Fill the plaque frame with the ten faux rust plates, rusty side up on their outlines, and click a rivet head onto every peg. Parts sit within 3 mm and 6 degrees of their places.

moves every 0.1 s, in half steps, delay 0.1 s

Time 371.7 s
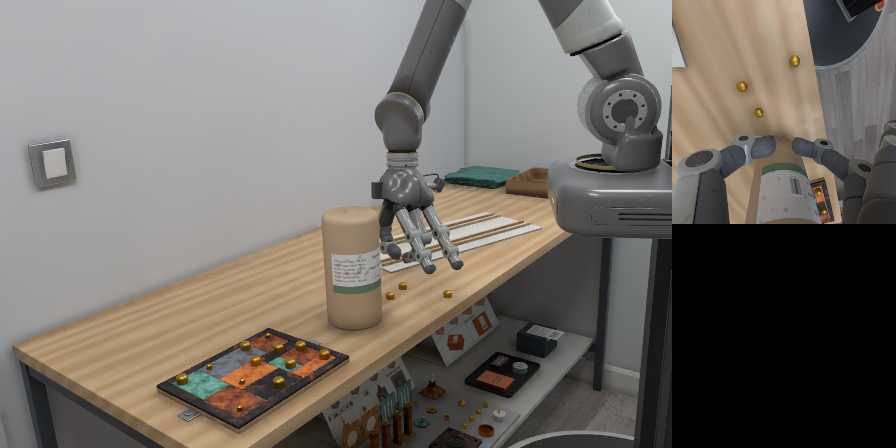C516 R522603544496599487550491414019t500478657i530625657m500520660r470625657e573449545

R485558525
R492552512
R497540503
R500520500
hold
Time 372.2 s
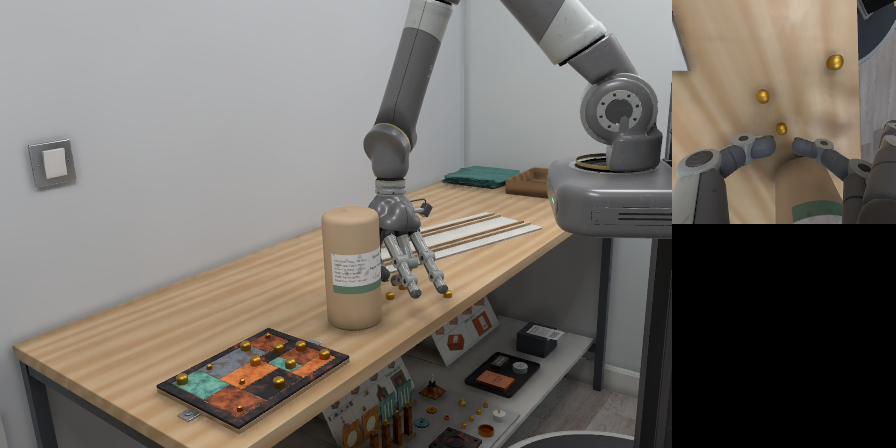C516 R518618551496599488550491414019t500478657i530625657m500520660r470625657e560459555

hold
hold
R500510500
R501520498
R501522498
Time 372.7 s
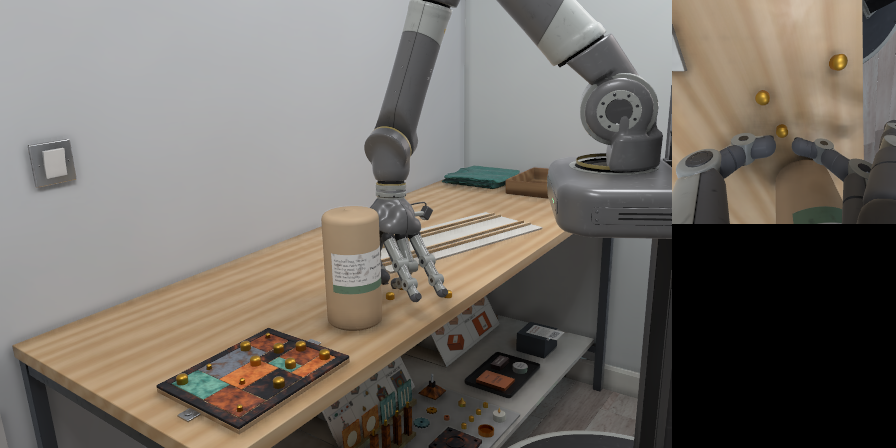C516 R518620551495599488550492414019t500478657i530625657m500520660r470625657e558460556

R500520500499500502500t500504500m500496500e490514520
R502514501m500495500e495510519
R499506502t500504500m500495500e498504508
Rt500504501m500495500e499502502
Rm500495500
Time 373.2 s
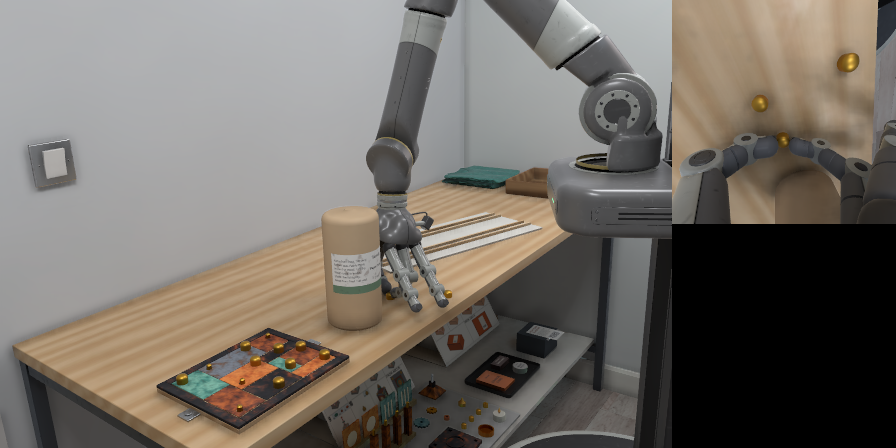C516 R518623551494599488550492414011t500481657i530625657m500516660r470625657e557463558

Rt500499500i500499501m500498499r500499501
Rt500499499i500497502r500497502
Ri500496503r500496503
R500490500i500497503r500497503
R500474500t500502499i500495504m500498499r500495504
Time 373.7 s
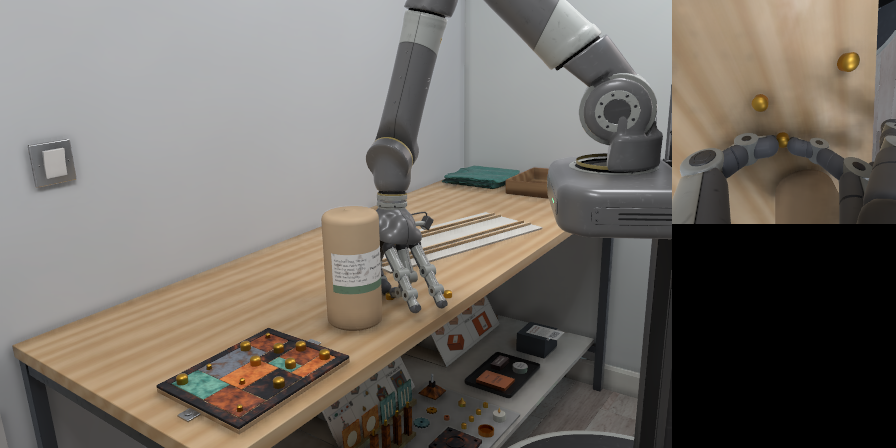C516 R518623551494599488550492414010t500481658i530622660m500514660r470622659e557463559

R501450498i500495504r500495504
R501428496i500496503r500496503
R502404494i500498502r500498502
R503388488500502500500
R504380478
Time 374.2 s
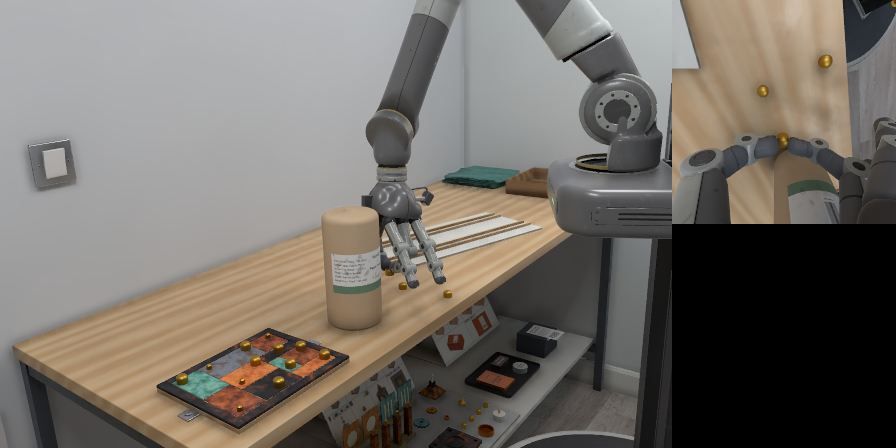C516 R518607550494599488550492414010t500481658i530617663m500514660r470617663e569452553

R505380466501502498500i500502499r500501499
R508390448501504498500i500503497r500503498
R510404426499506498500
R515436402499508498500
R517468386501508498500
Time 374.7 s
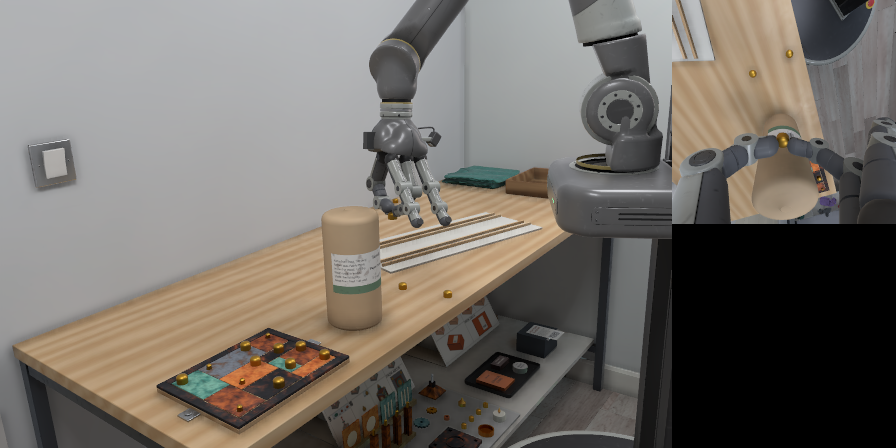C516 R520576538493599488547493412010t500481658i530616665m500514660r470619662e596440540

R516490376501510498500
R508496374499512498500
R488500378499518498500
R462500385498524499500
R426500407500530500500
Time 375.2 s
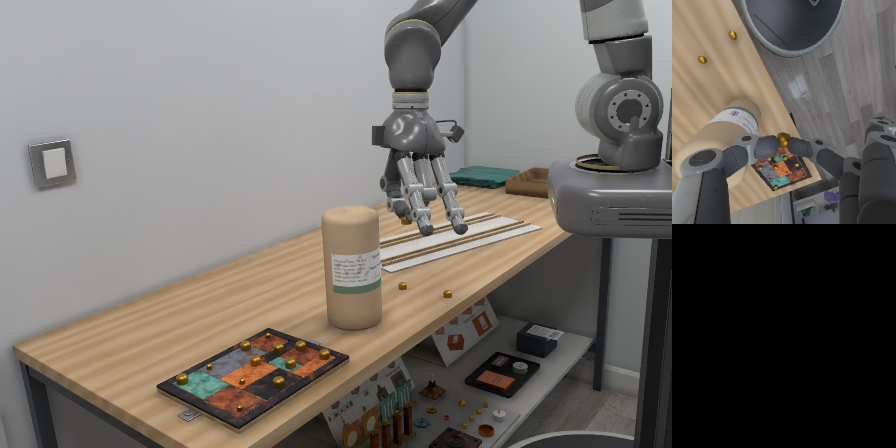C516 R522572506494599490535493407010t500481658i530614666m500514660r470617663e598439533

R400500433500536500500
R383502459498538499500e408534474
R375502478498536499500
R373500485500536500500
R370500489499536502500
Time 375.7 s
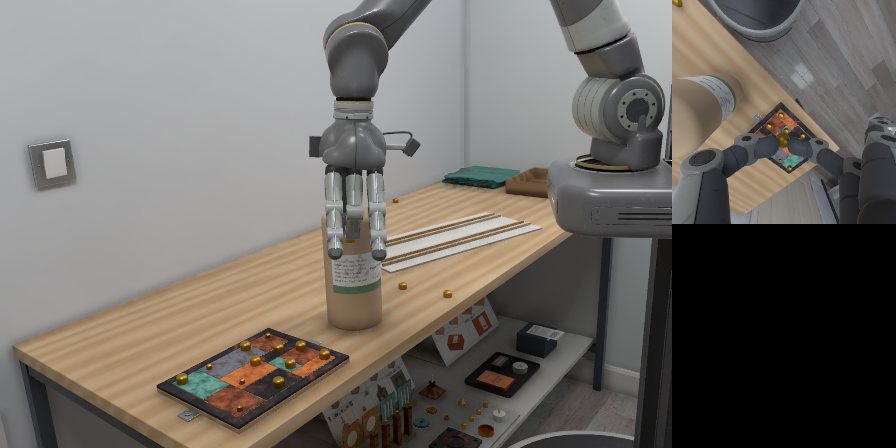C516 R492572488492599493500493400010t500481658i530614666m500514660r470617663e570450525

R373500487499536504500
R375502488499536504500
R377510488501536502500
R385524488501534502500
R405546492499526504500
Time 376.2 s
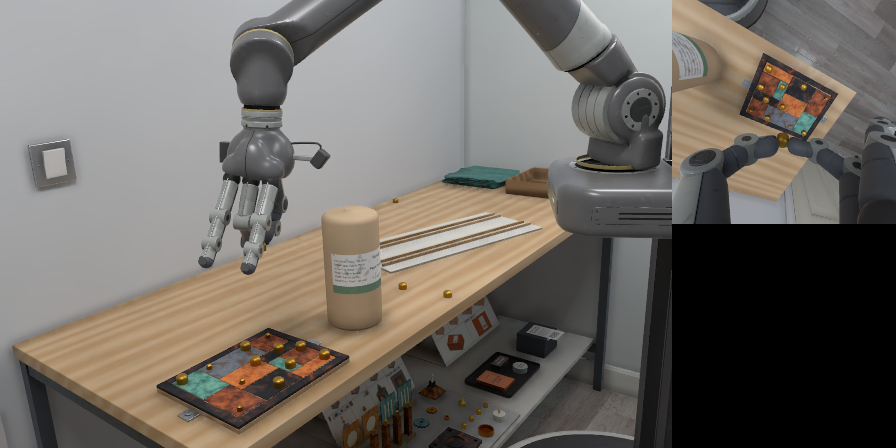C516 R461573484491600497469494405010t500481658i530614666m500514660r470617663e552465519

R426564496499520504500
R448574500499514504500
R465578500499510504500
R477574500499506504500
R483572501499504502500
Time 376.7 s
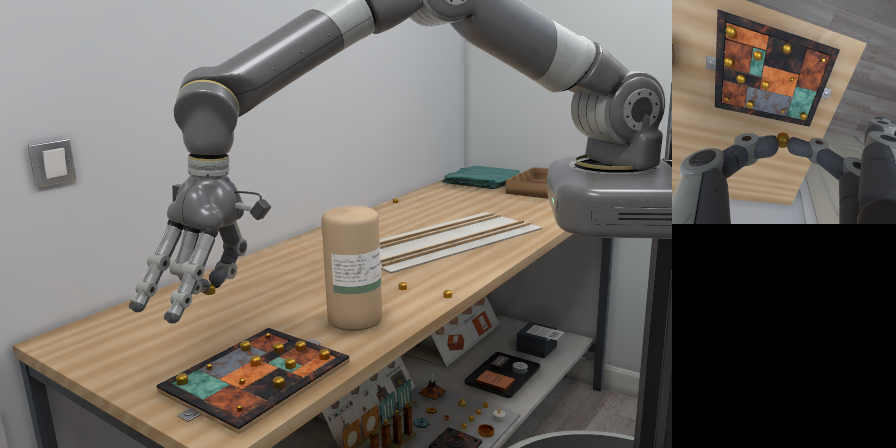C516 R442592482489599499452493413010t500481658i530614666m500514660r470617663e536487512

R487570503
R491566502499502502500
R496560501
R498556501
R500548500
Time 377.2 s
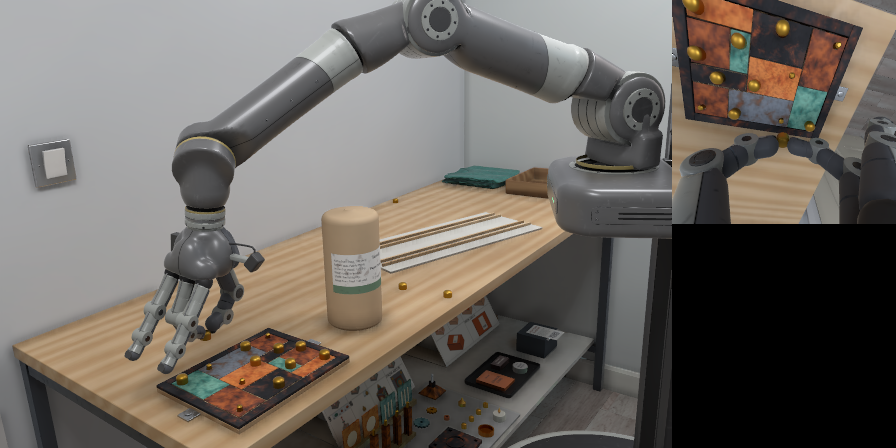C516 R440608482489599499450493414010t500481658i530614666m500514660r470617663e532496511

R500536500
R500520500
hold
hold
hold
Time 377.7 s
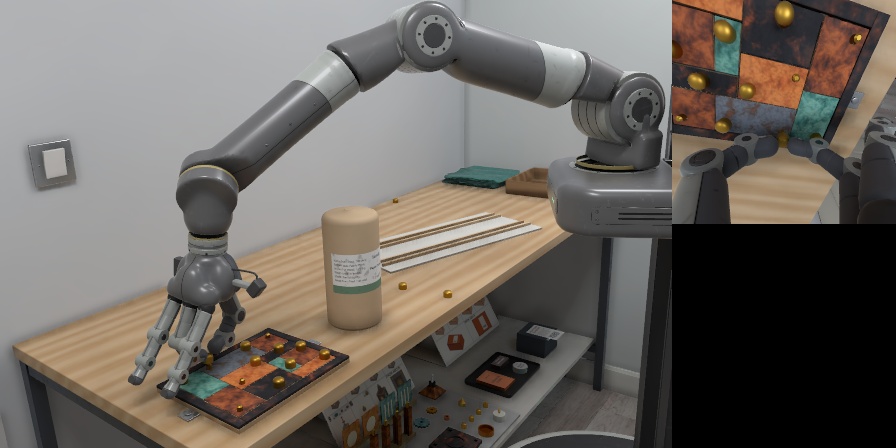C516 R439617482488599499450493414010t500481658i530614666m500514660r470617663e530501511

R502502501t500503498i500505496m500496498
R502506501t500505497i500503498m500493497r500499500
R500510500t500507497i500499501m500491496r500496503
R500510500i500496503r500494504
R500510500i500495504m500490495r500496502
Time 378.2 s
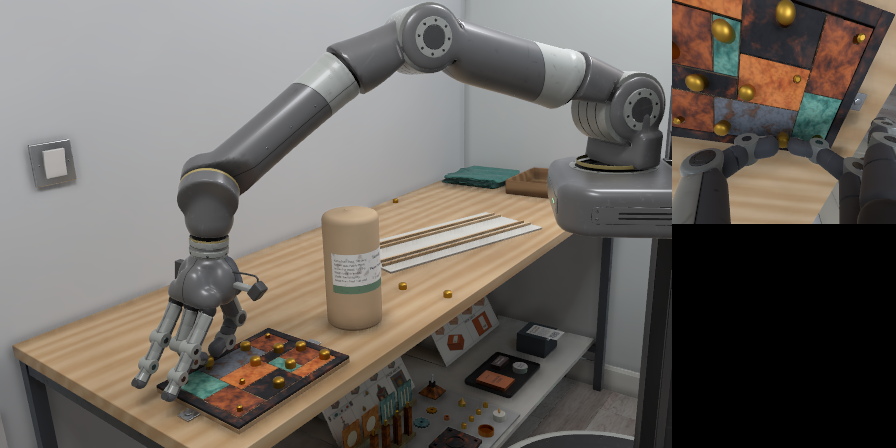C516 R440618482488599499450493414010t500482658i530615666m500514660r470612667e530501511

R500508500498500499500t500506496i500495503r500498501
R499504502494500492500
R498502501492500485500i500497502
R498512501493500488500i500494503r500504497
R500518500
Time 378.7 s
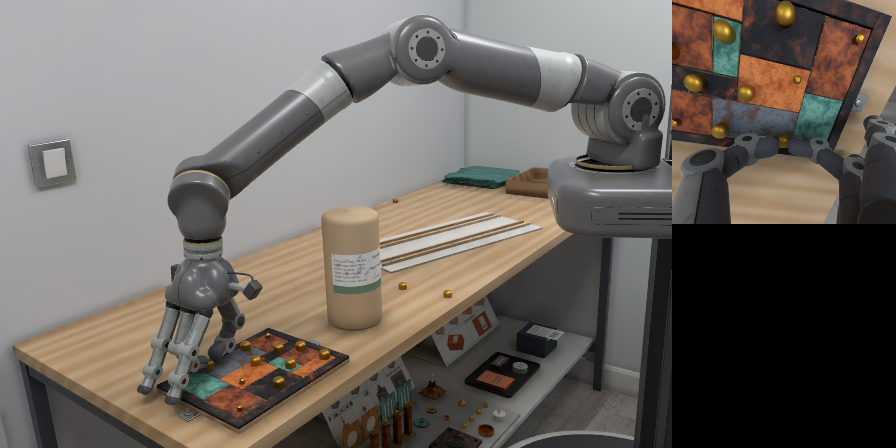C516 R439620482495600494449492414009t500482657i530607671m500514660r470603673e527507513

R502522501
R502528501i500495503m500490496
Rt500506499i500494503m500489496
hold
hold
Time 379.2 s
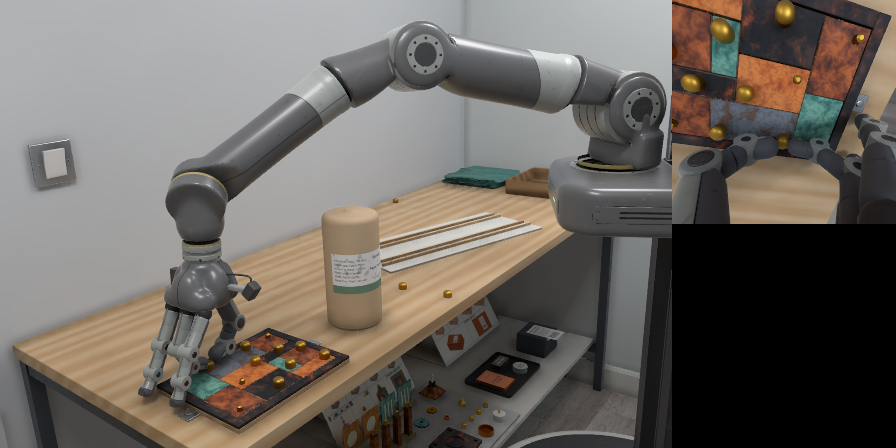C516 R439621482495600493449492414010t500481656i530599675m500514659r470602674e527508514

R502516501t500503499i500501500m500494498r500503498
R502508501t500500499i500503499m500499500r500501500
R502500501t500498500m500501500
R502494501t500497500m500503500
R501492502t500496500m500504500
R499494502t500498500i500502499m500504500
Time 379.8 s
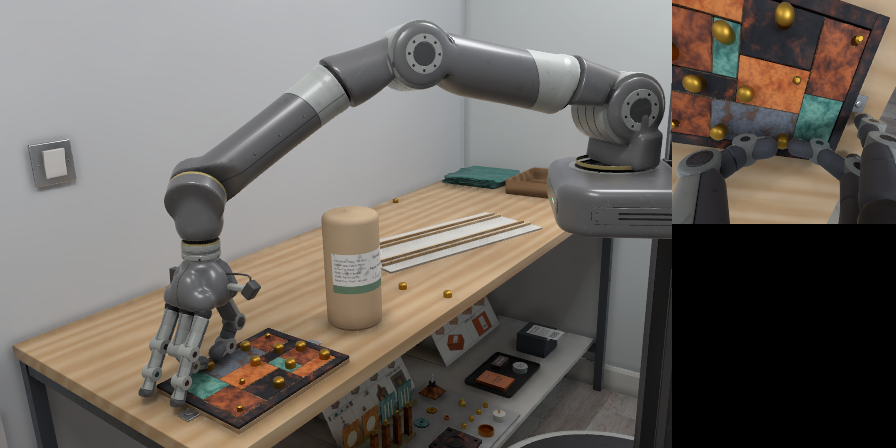C516 R440620482496600494449493414012t500480656i530600675m500515659r470602674e527508514

Rt500499501i500513492m500504501r500512492
Ri500518488r500516489
R500498500t500499502i500518487m500502501r500513491
R500488500i500513490r500508493
R502474501i500508493m500501500r500506495
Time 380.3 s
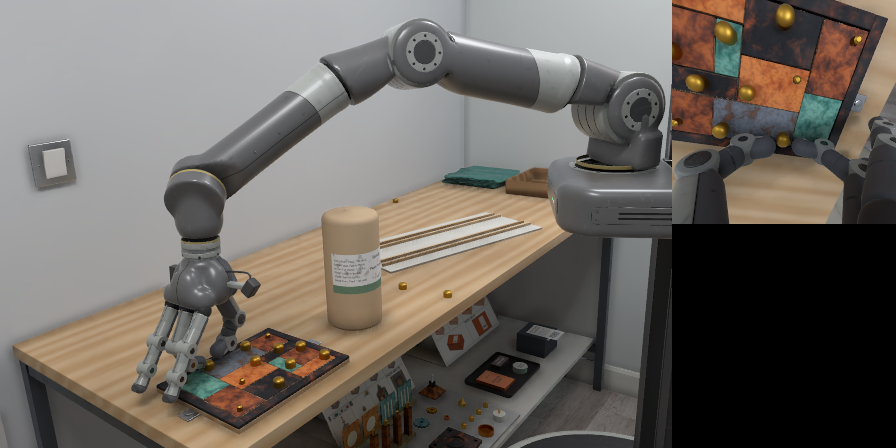C516 R440619482496600494449492414019t500477657i530615665m500520660r470616665e527507514

R512456503500498500500i500505496
R524438505500496500500t500501500m500499500r500509492
R549422510502490499500i500502498m500499500r500505496
R574416517502486499500r500505496
R592418522502484499500r500504496
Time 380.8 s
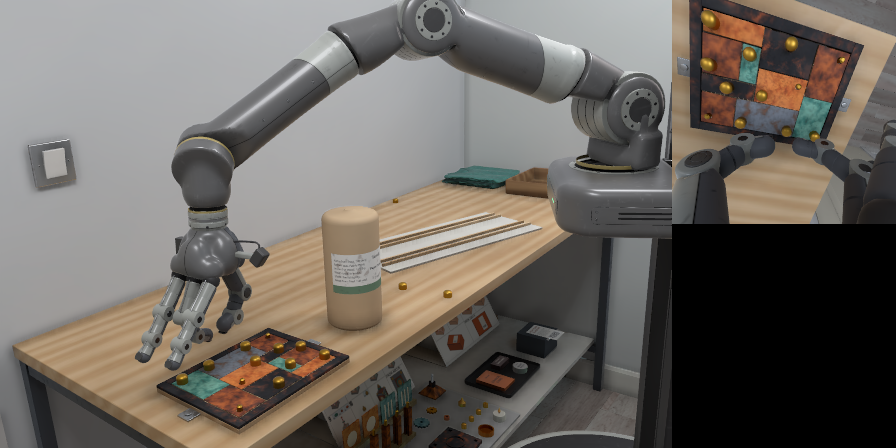C516 R445606483496600494453493412020t500477658i530624657m500520660r470621660e532493516

R604424523502482499500r500502498
R608428522502480499500r500503497
R608428524503480497500e584410517
R608428522503480497500
R606430521503482497500
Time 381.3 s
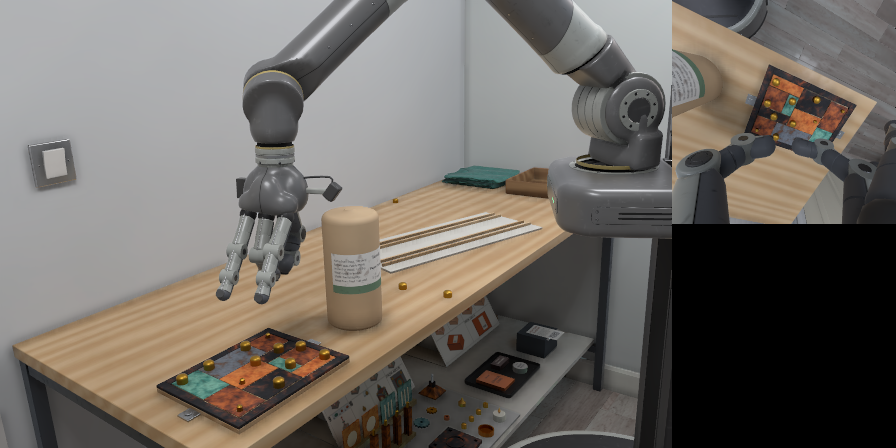C516 R473585490496600495469494405019t500478658i530625657m500520660r470622659e554463522

R606430523503482497500
R608430524503480497500
R608430522503480497500
R608430524504482495500
R607436532504480495500
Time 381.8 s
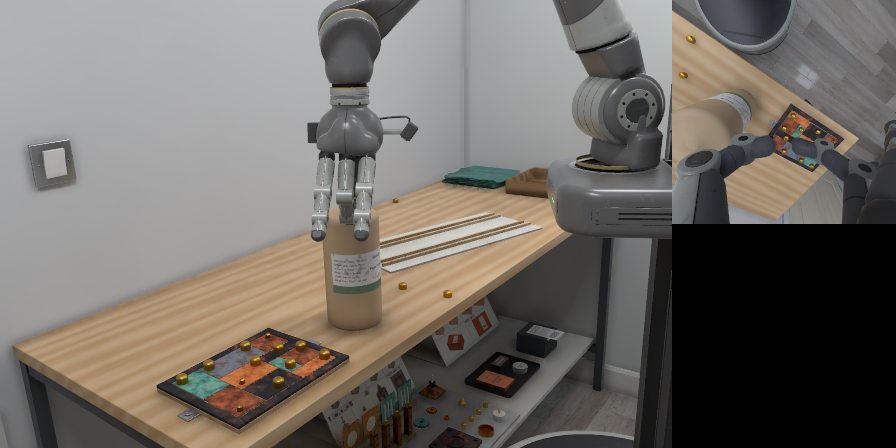C516 R502565496496600496487496401019t500477658i530625657m500520660r470622659e583444529

R605448542503478497500
R594478564503480497500
R576512586504482495500
R543550597504486495500
R514574597503490497500
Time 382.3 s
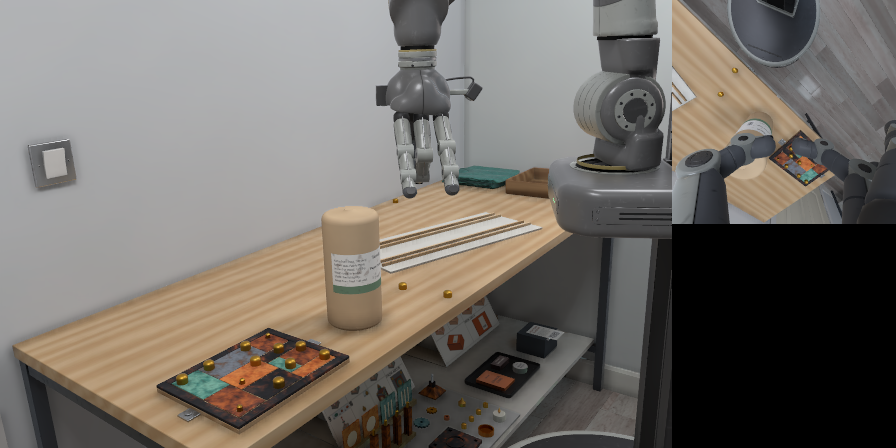C516 R529557511498600499506499400019t500477658i530625657m500520660r470622659e612437533

R495588592501494498500
R487592592501496498500
R487594592502496501500
R487592590502496501500
R487592590502496501500
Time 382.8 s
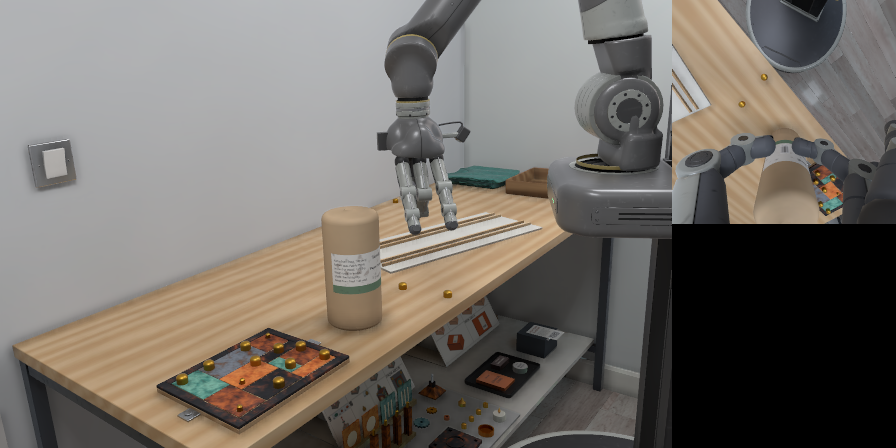C516 R529580536500600499512499401019t500477658i530625657m500520660r470622659e597439536

R486590586501496502500
R487588575501496502500
R490584564
R490578549502498501500
R492572535
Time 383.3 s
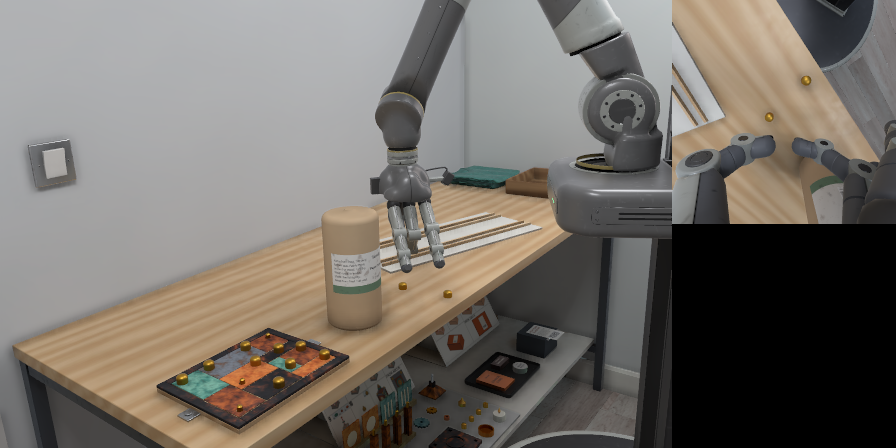C516 R526604558500600499516499401019t500477658i530625657m500520660r470622659e573449548

R495558519501498502500
R498542508
R499522502
R500506500
hold
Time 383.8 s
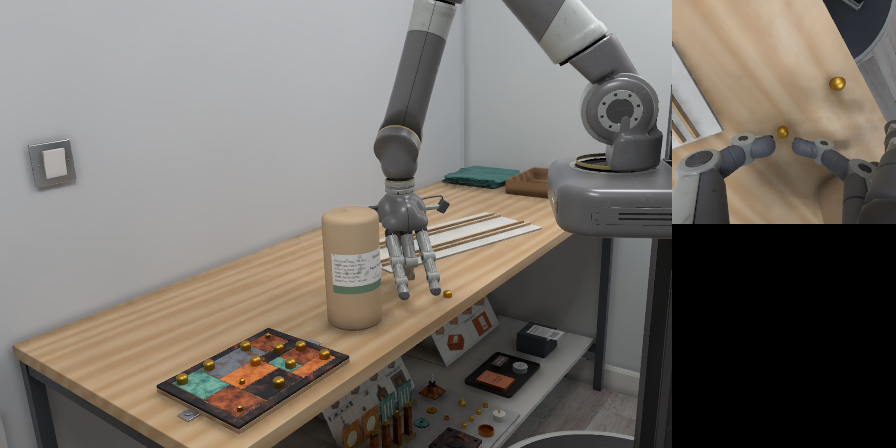C516 R525618563500600500517500401019t500477658i530625657m500520660r470622659e561458554

hold
R500510500
R500518500
R500520500
R502520501t500504500m500496500r500502498
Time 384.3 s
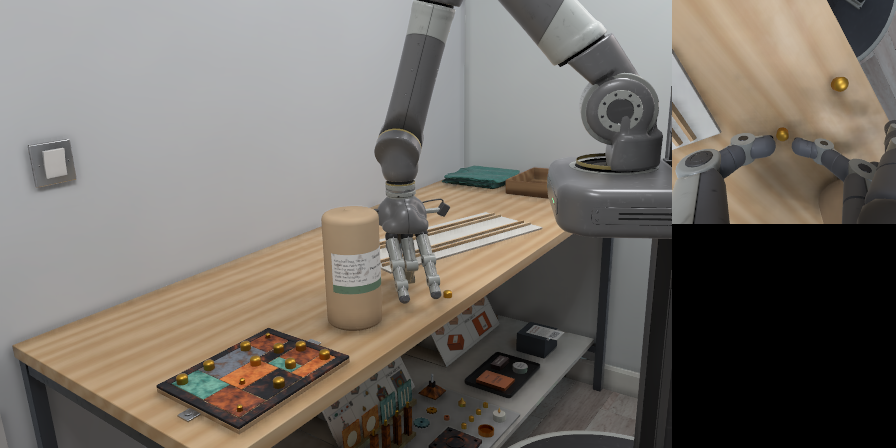C516 R525620563500600500517500401019t500477658i530625657m500520660r470622659e560459554

R500514500t500505500m500495500
R500506500m500495500
R500502500t500504500m500495500
Rt500504500m500495500
Rt500500499i500498502m500498499r500502498
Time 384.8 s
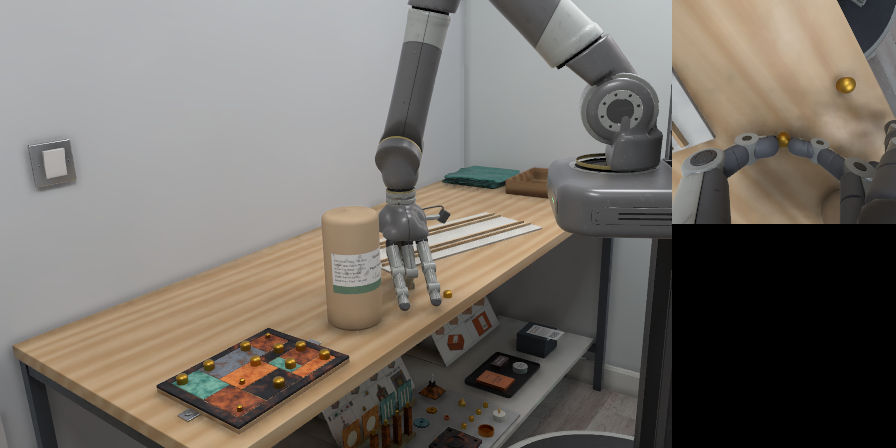C516 R525623563500600500517500401010t500482658i530625657m500515660r470622660e557461555

Ri500496504r500500499
R502500501i500495504r500499500
R500488500i500494505m500499499
R501474498t500502499i500495504m500498499r500502498
R505454489500498500500e534468474
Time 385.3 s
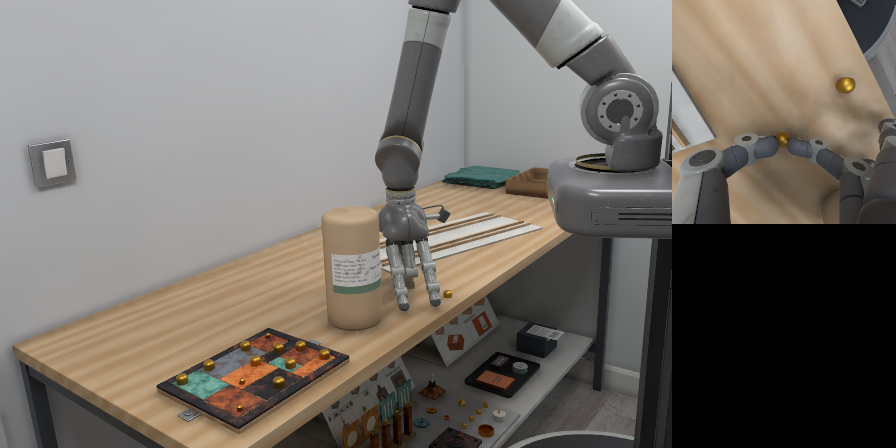C516 R525622563500600500517500401009t500481658i530620661m500514660r470616664e558460555

R509440474500494500500e548458463
R519442439500486500500i500498501e555456453
R530452409501480498500e552462446
R535472391501476498500e539472442
R537488384500474500500
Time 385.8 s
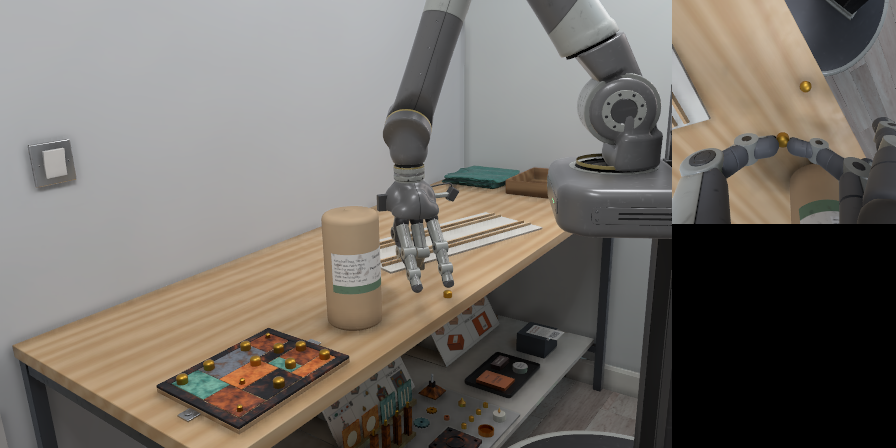C516 R529609550500600500526500404009t500481658i530615664m500514660r470615665e571450544

R533498381500472500500
R526500378498472499500
R507502379498474499500
R483500383499474498500
R450500390499476498500
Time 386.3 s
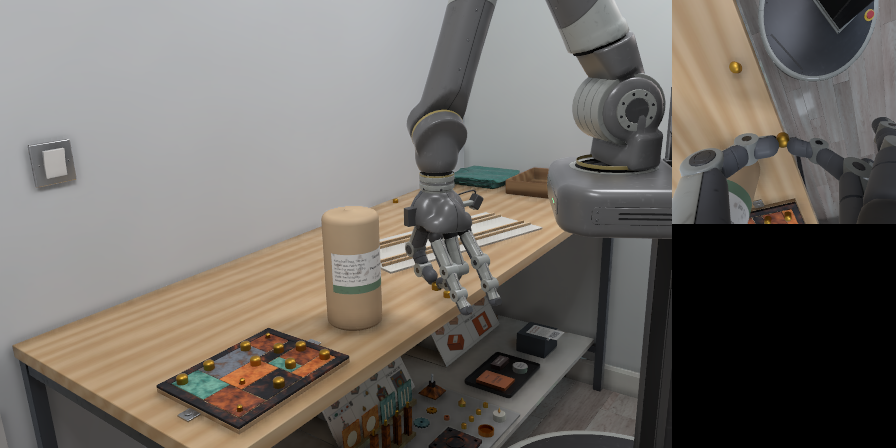C516 R536607518499600501550501413009t500481658i530615664m500514660r470615665e575447528

R423500406498480499500
R405502425498484499500
R391500443498488501500e446538477
R385500451498490501500
R384500453499492502500
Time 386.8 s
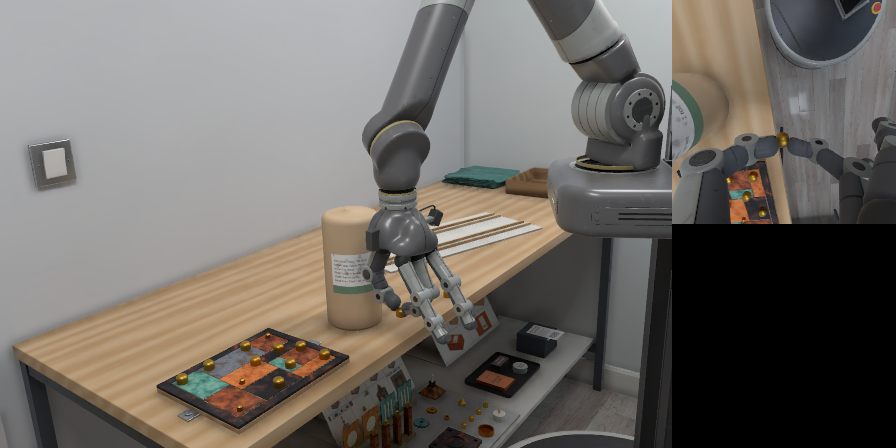C516 R515607494500600500565500424009t500481658i530615664m500514660r470615665e563456519

R384500455499492502500
R384500455499490502500
R384500455499490502500
R384500455499492502500
R390504457499492502500
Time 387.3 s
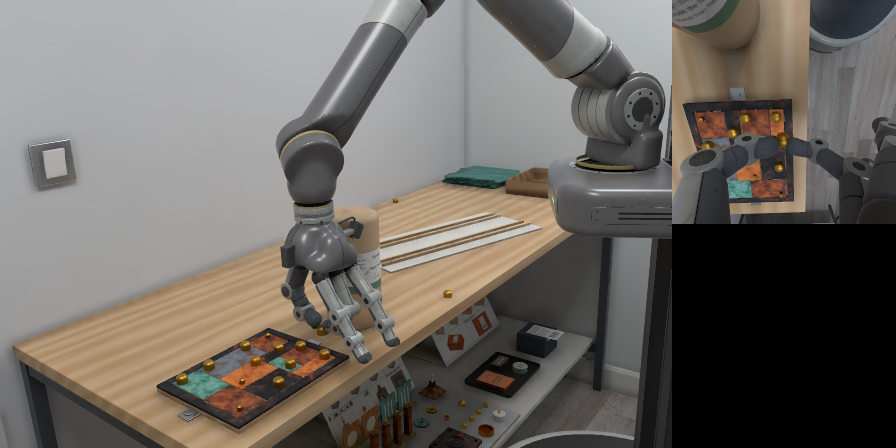C516 R483607481501600500571500430009t500481658i530615664m500514660r470615665e547471514

R397512461499492502500
R414524467499494504500
R433534473499494504500
R459536482
R481534493
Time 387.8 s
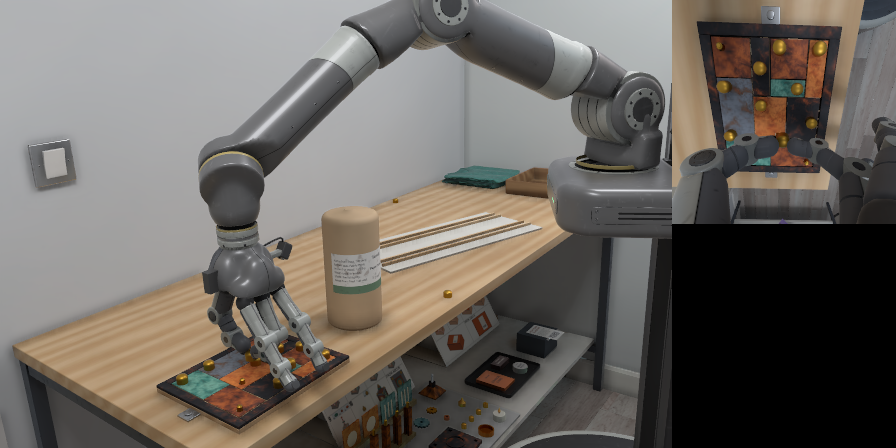C516 R456613470501600500576500435009t500481658i530615664m500514660r470615665e533497507

R496518499
R500504500
hold
R500500500
Rm500497499
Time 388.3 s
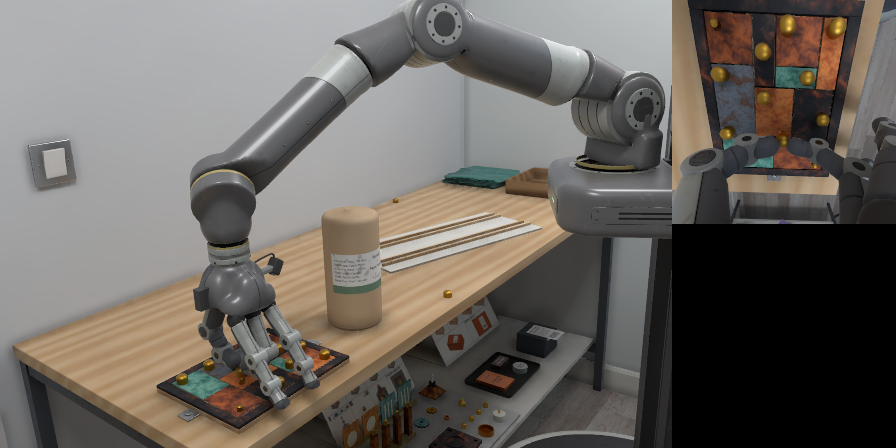C516 R455617470500600500576500435009t500481658i530615664m500514660r470615665e532498507

R500504500t500504498i500498502m500494497r500503498
R500506500t500506497i500495504m500491496r500499500
R500508500i500492505r500497502
R500508500i500492505r500495504
R500510500t500507497i500492505m500490495r500492505
R500510500i500492505r500492505
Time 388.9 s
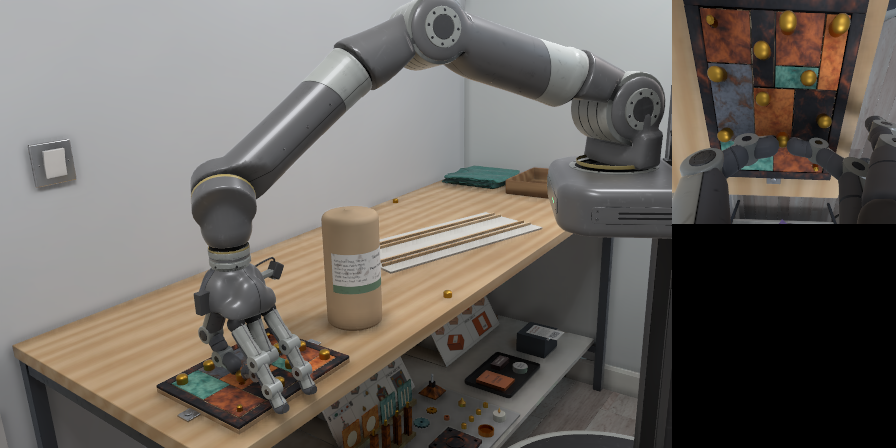C516 R455619470500600500576500435009t500481658i530607669m500514660r470612667e531500507

R500514500i500492505
R500518500i500492504r500494503
R500524500m500490495r500494503
R500526500
R500526500i500497501r500494503
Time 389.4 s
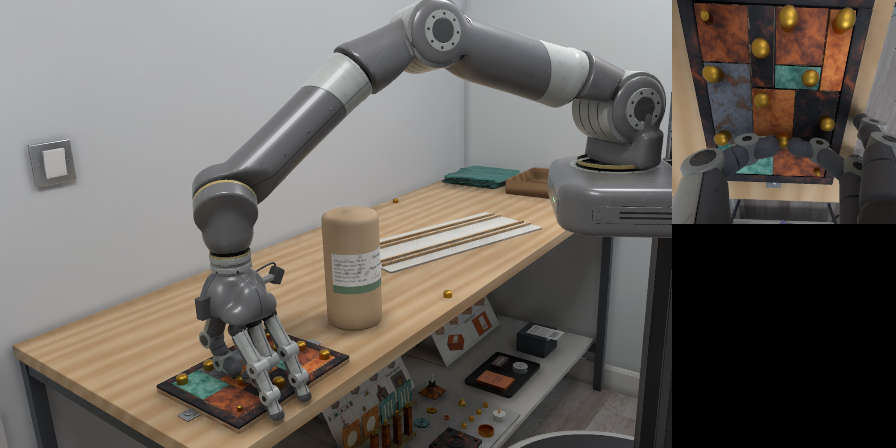C516 R455620470499600500576501435009t500482657i530597675m500515659r470602673e531500507

hold
hold
R502516501t500503499i500501500m500494499r500499500
R502508501t500500501m500499500r500503499
R500500500t500498500m500501500
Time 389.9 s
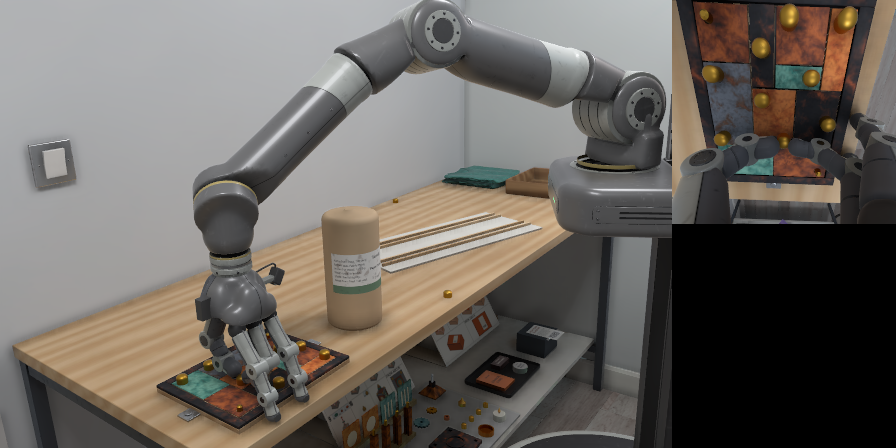C516 R455621470499600500576501435010t500482657i530595676m500515658r470596676e531500507

R500494500t500497500m500503500
R500494500t500496500m500504500
Ri500502499r500501499
R502498501i500515492m500503501r500512492
Rt500498500i500518489r500515491
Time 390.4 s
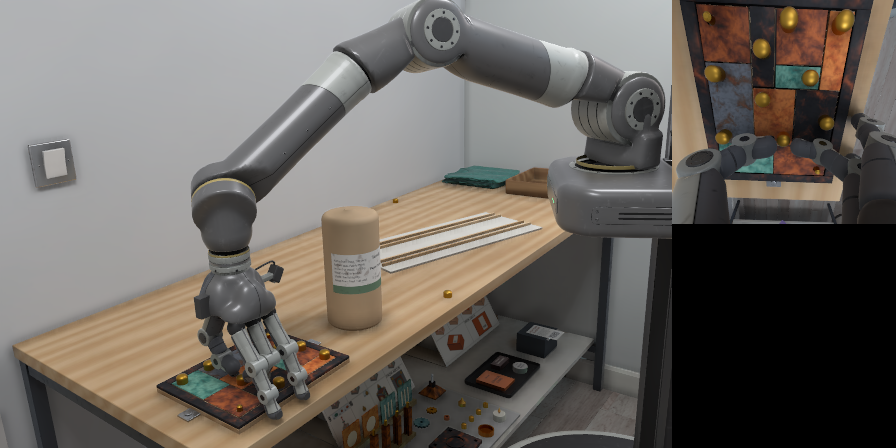C516 R455620470500600500576500435017t500479657i530597676m500519659r470600674e531500507

R500498500t500499501i500518489m500502501r500516489
R500488500t500499501i500515489r500514490e504494493
R502474501t500499501i500511491r500506495
R516456502500502500500i500507494r500510492
R533444509498506499500t500501500i500505496r500506494
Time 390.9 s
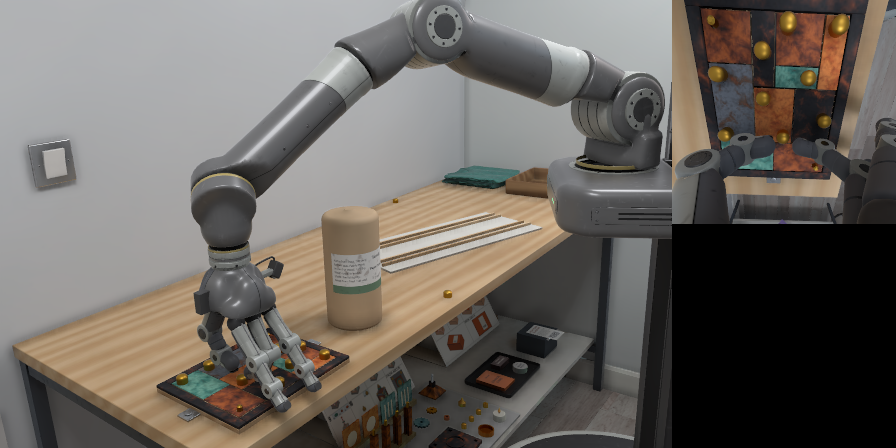C516 R455617470500600500576500435020t500477658i530620661m500520659r470618663e532498506

R564442516499510498500m500499501
R594446522499514498500r500502498
R613456526499516498500
R622466530499518498500
R624472531499518496500
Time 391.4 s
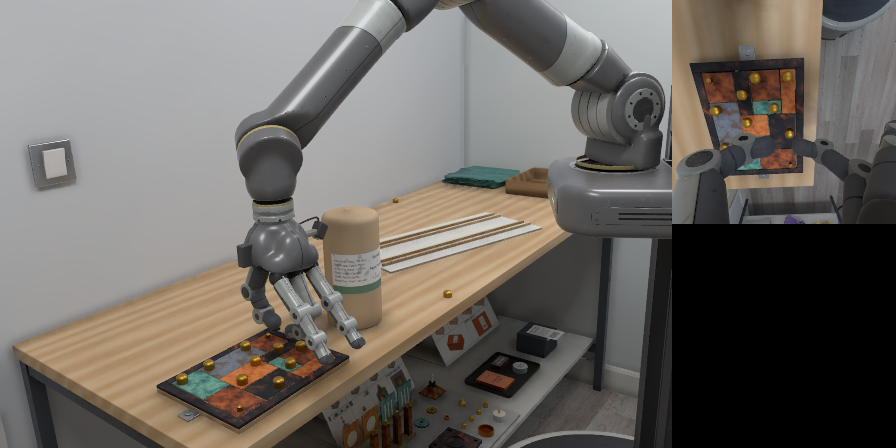C516 R475603474500600498569499428019t500478658i530625657m500520660r470625657e545474512

R624474533499518496500
R622478540497518495500e577432522
R618482552497516495500
R610488566499514496500
R600498580499512496500
